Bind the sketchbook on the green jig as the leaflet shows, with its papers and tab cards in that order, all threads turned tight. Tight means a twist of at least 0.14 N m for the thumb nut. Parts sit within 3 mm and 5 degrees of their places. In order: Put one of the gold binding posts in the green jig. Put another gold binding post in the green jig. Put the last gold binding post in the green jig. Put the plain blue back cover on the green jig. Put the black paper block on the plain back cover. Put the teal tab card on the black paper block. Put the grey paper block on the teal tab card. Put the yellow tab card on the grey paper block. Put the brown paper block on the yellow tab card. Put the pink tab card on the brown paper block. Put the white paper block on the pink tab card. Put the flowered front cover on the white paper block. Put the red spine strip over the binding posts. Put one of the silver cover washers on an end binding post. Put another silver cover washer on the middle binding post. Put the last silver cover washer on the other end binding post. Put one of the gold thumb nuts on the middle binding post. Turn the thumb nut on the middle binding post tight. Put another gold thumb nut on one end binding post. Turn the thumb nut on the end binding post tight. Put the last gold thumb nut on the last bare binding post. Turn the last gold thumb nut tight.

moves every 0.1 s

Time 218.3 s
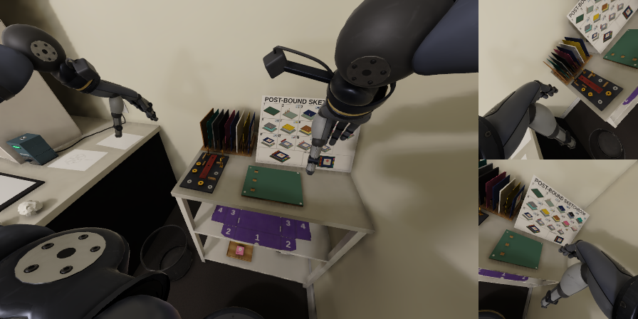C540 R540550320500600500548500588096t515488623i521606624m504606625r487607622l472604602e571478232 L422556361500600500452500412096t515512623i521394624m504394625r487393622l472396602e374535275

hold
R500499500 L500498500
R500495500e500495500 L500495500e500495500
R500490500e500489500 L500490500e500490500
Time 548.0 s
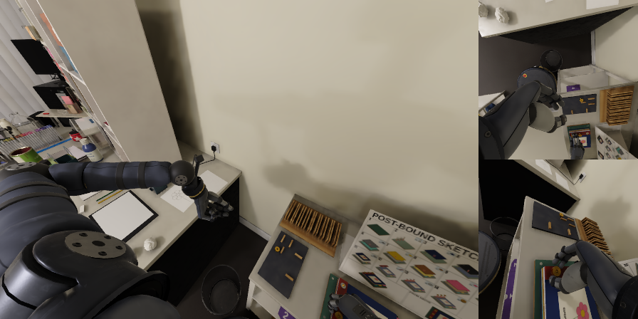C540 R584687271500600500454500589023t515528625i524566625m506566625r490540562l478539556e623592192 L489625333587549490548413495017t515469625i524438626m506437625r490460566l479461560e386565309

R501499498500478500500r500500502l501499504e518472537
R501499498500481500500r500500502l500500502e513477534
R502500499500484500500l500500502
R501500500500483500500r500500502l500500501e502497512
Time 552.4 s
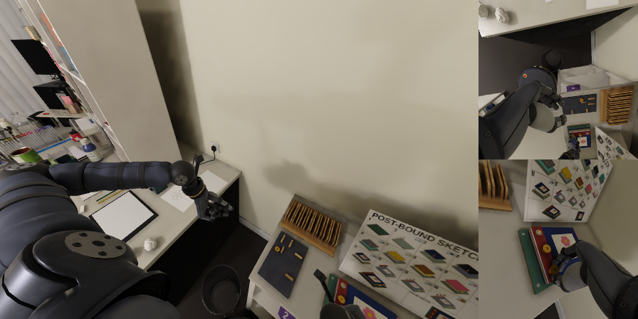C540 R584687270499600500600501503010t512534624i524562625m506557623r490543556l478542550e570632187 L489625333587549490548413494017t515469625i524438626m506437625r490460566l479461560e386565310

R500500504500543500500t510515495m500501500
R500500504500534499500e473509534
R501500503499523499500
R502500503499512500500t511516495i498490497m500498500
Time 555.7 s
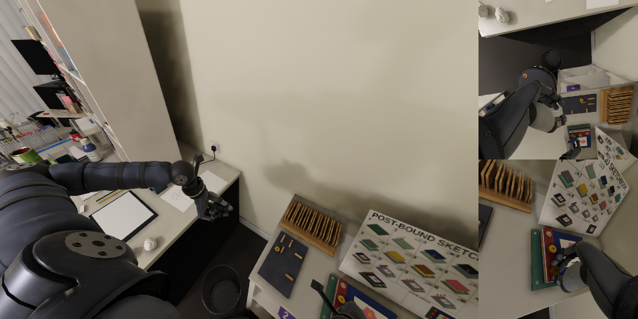C540 R584687271500600500595500532009t509535623i525560625m505557624r490540559l479540553e577629182 L489625333587549490548413495017t515469625i524438626m506437625r490460566l479461560e386565310

R500499501500524500500t509527489m501491495r500501498l500501498e476513517
R500499501500513500500
R500499501500505500500t513525490i496485494m500490495
Rt514524490i496486494r500501499l500501499
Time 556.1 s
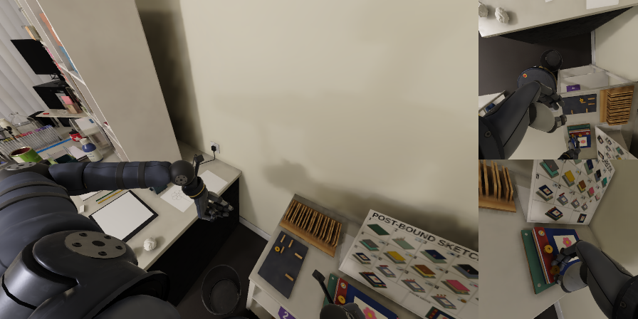C540 R583686271500600500599500515008t508536623i525560625m506558624r490541557l479540552e570632186 L489625333587549490549413495017t515469625i524438626m506437625r490460566l479461560e386565310

R500499501
Rt515523491r499501499
hold
Rt513519493i497488496m500492496r500501499
Rt505508498i499495499m500497499r501500500
Rt499500500i500501500m500501500
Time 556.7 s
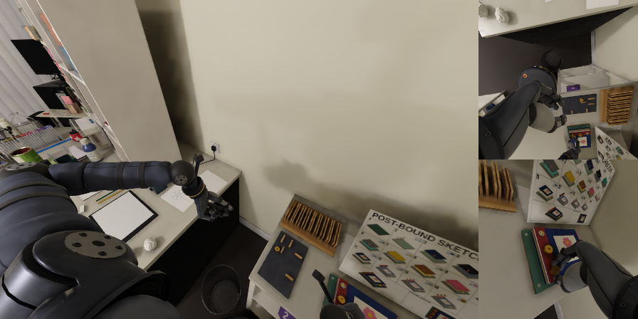C540 R584686271500600500599500516010t508535623i525561626m506559624r491542556l478541551e570632186 L489625333587549490548413495017t515469625i524438626m506437625r490460566l479461560e386565310

Rt500498500i500502500m500502500
Rt500497500i500503500m500503500
R500500500t501497500i500504500m500504500
Rt505494501i500505500m500506501r499499502l500499501
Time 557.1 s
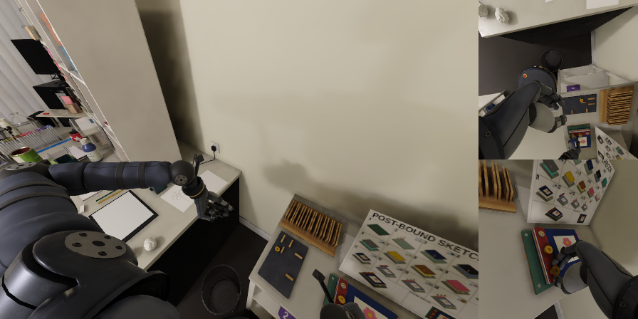C540 R584686271500600500599500515018t507531623i525565625m506563624r491542556l478541551e570632186 L489625333587549490548413495017t515469625i524438626m506437625r490460566l479461560e386565309

Rt507495501i499503500r499499506l500498505
Rr499499505l500499504
Rl500499503
R500499500t502500500r500500502l501499504
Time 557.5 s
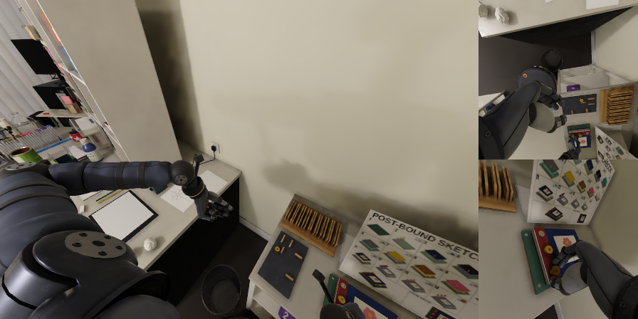C540 R584686271500600500599500515025t514527624i524567625m506567625r490540562l478540555e570632186 L489625333587549490548413495017t515469625i524438626m506437625r490460566l479461560e386565309

R500493500r500500502l501499504
R499487502500499500500r500500502
R490487514500493500500r500500502
R479491529500485500500t500497500i500503500m500503500r500500502
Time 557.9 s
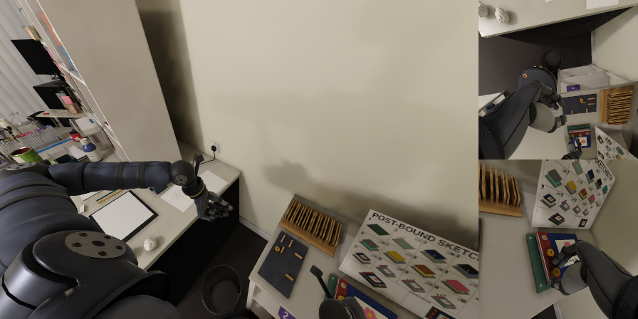C540 R580681275500600501597500523025t515527624i524567625m506567625r490540564l479539559e570633188 L489625333587549490548413495017t515469625i524438626m506437625r490460566l479461560e386565310

R471495541500475500500r500500502e507503527
R467498547500468500500e512501530
R466500549500464500500e514500531
R465500549500460500500e517498533
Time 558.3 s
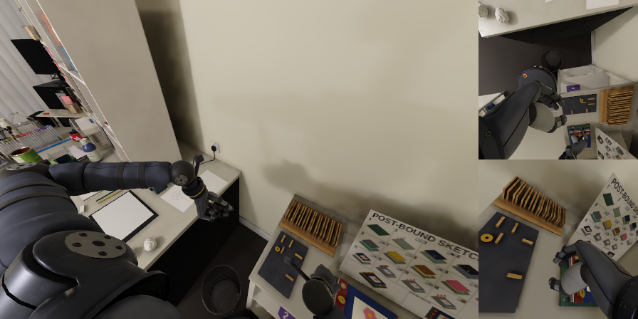C540 R566681295500600500575500566031t514524624i524570625m506570625r490540566l479539559e574634201 L489625333587549490548413495017t515469625i524438626m506437625r490460566l479461560e386565309

R465500548500458500500e519495535
R465500548501459501500e518493539
R466500548501461501500
R468500546500464501500
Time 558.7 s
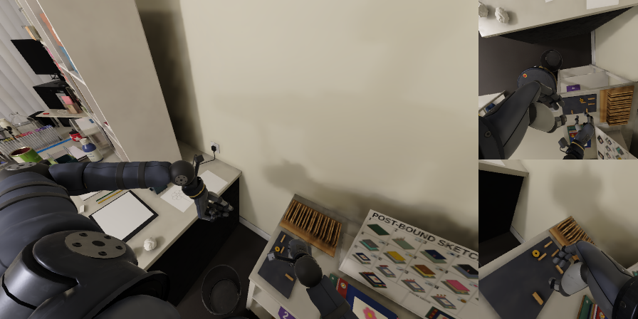C540 R553681314501600500530500595031t514524624i524570625m506570625r490540566l479539559e581631218 L489625333587549490548413495017t515469625i524438626m506437625r490460566l479461560e386565309

R473507539500471501500
R479516529501477501500
R488519516501485501500
R497517505501491501500
